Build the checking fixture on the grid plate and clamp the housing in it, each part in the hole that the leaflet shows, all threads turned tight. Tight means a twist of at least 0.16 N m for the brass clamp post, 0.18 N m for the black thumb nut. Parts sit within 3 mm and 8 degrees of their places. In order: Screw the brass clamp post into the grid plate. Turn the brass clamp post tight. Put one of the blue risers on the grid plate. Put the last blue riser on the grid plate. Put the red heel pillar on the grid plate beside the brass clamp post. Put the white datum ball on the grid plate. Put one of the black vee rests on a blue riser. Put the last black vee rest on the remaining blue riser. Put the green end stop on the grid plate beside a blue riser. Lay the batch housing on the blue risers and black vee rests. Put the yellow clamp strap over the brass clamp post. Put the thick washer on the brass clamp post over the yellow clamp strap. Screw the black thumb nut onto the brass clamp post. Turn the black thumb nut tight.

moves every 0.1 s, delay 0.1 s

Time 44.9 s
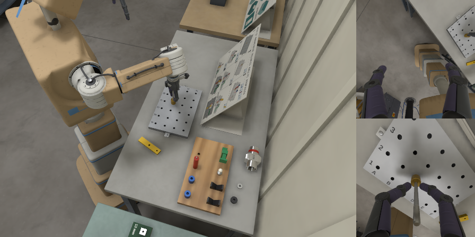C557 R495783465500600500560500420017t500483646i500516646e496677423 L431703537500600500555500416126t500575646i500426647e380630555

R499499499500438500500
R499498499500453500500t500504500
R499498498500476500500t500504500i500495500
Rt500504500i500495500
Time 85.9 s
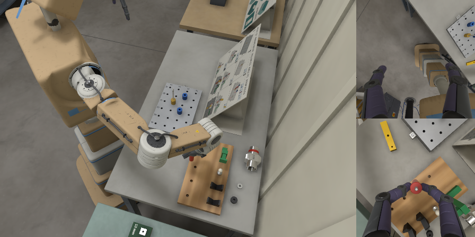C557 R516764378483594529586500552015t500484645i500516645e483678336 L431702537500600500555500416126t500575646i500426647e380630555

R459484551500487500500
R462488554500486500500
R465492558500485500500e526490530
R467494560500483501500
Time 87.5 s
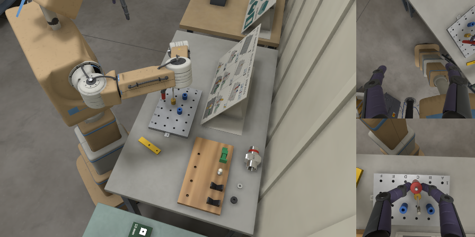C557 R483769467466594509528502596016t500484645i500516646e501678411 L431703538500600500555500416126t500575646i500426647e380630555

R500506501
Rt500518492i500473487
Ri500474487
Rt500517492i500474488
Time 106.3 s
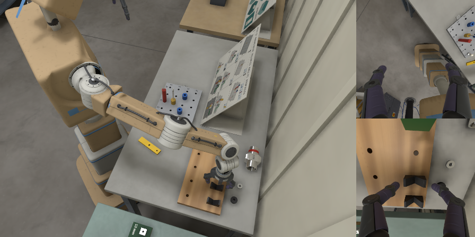C557 R545783347500600500596500473070t500456646i500543647e497686356 L431702537500600500555500416126t500575646i500426647e380630555

R498498501
hold
hold
hold
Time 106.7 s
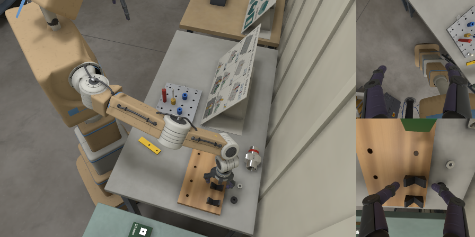C557 R545783348500600500596500473070t500456646i500543647e497686356 L431702537500600500555500416126t500575646i500426647e380630555

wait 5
R496505500
R495512499t500506500i500494500
R496514500t500512500i500488500
R498512500
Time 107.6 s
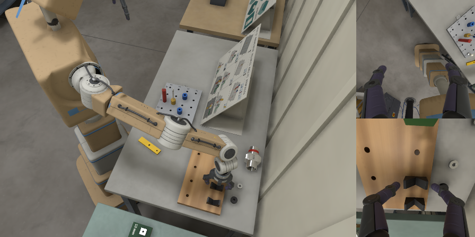C557 R545787347499600500596501473065t500459646i500541647e497688357 L431702537500600500555500416126t500575646i500426647e380630555

R498507500t500507499i500489498
Rt500515496i500477494
Rt500520494i500471491
Rt500519495i500473492
Ri500473493
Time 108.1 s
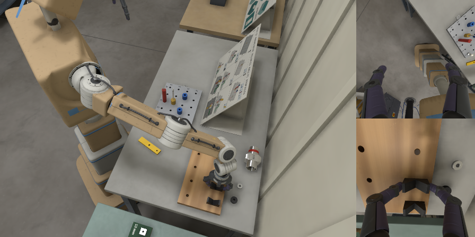C557 R545790347500600500596500473050t500467645i500534646e497691359 L431702537500600500555500416126t500575646i500426647e380630555

Rt500517496i500475493
R498497501t500516496i500476494
R498491501
R498485501i500477494
R498480501t500515497
R497475502500499500500
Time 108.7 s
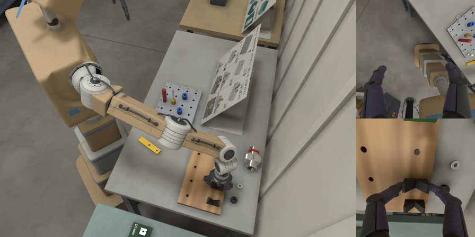C557 R545788347500600500596500473050t500467646i500534646e497689357 L431702537500600500555500416126t500575646i500426647e380630555

R496467506500493500500
R494459513500486500500
R490454526500477500500
R487453540500470501500
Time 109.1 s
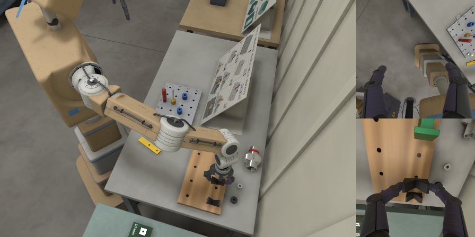C557 R544775350500600500599500483050t500467646i500534646e494680351 L431702537500600500555500416126t500575646i500426647e380630555

R485461550500465501500i500478495e500478502
R484471554500463501500
R484479555500462501500
R484485553500463501500
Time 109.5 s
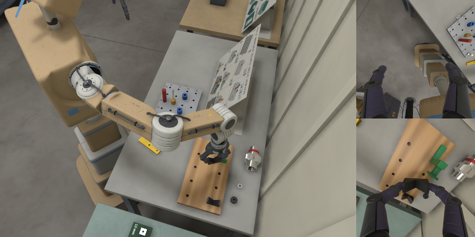C557 R539759369501600500595499531050t500467646i500534646e493671348 L431702537500600500555500416126t500575646i500426647e380630556

R484489552500462501500
R485493551500462501500t500514497
R485496550500462501500e513492529
R485497549500462500500e512491531
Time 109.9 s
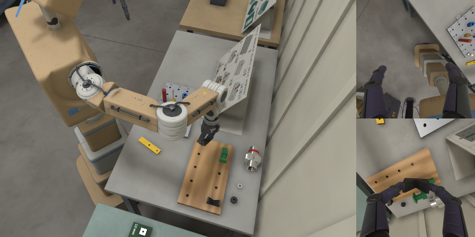C557 R533755391500600499565500576050t500467646i500534646e497668356 L431702537500600500555500416126t500575646i500426647e380630556

R485499548500462500500e512493535
R486500547500463500500e511495537
R486502548500462500500e510497540
R486503548500463500500e508498542
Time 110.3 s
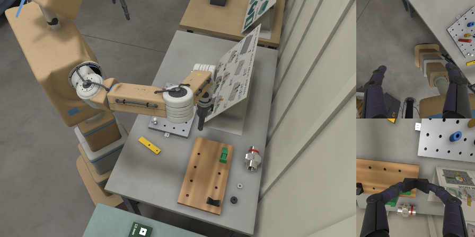C557 R527755411501600499514501599050t500467646i500534646e501665369 L431702537500600500555500416126t500575646i500426647e380630555

R485505549501463500500e506499544
R485507550500463500500e503499547
R485508550500463500500
R485510553500462500500
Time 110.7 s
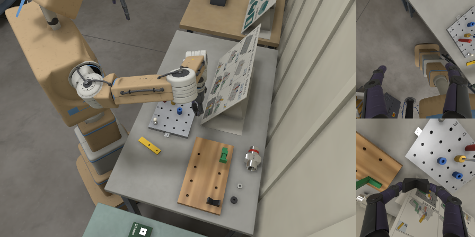C557 R522758432501600499461502592050t500467646i500534646e504664387 L431703537500600500555500416126t500575646i500426647e380630555

R484512555500464500500
R484516556500465500500
R484519553501468500500
R486521547501473499500
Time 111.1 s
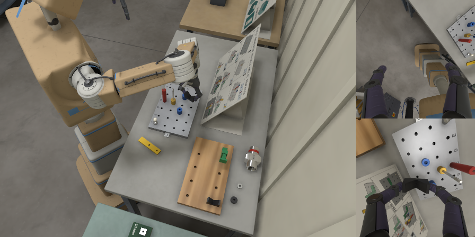C557 R516764455501600499419502558050t500467646i500534646e501667410 L431702537500600500555500416126t500575646i500426647e380630555

R489520536501481499500
R492519526501487499500
R496516514501493499500
R498513505
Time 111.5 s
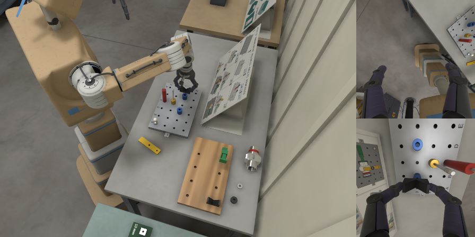C557 R511773472501600500405502530050t500467646i500534646e493675427 L431703538500600500555500416126t500575646i500426647e380630555

R499506501
hold
hold
hold
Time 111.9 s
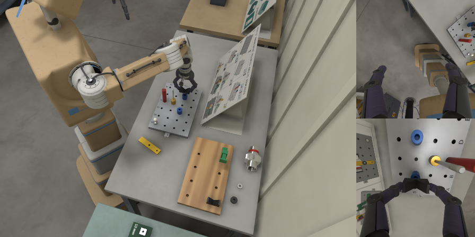C557 R510777474502600500404502528050t500467646i500534646e492678430 L431703537500600500555500416126t500575646i500426647e380630555

hold
R499499498
R500499496
hold
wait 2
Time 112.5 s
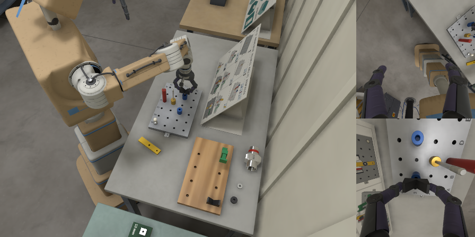C557 R511777474502600500404502528050t500467646i500534646e492678429 L431703538500600500555500416126t500575646i500426647e380630555

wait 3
R499502499500499501500
R500505499499499502500
R500506499
R499506498
